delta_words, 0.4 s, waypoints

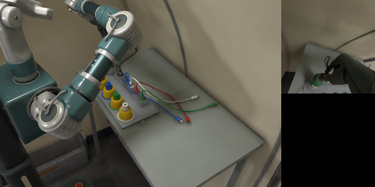R -158 582 1031, -2 99 13, 98 0 18, 0, tips 16 40 125, 16 56 126, 6 44 69, -10 41 62, -21 39 56. Base. Camera 794, 0 67 74, 100 0 0

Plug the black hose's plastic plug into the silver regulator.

R up 2 near 1 tipaway 0t500510496i502488496m500500500r500500499l500500500
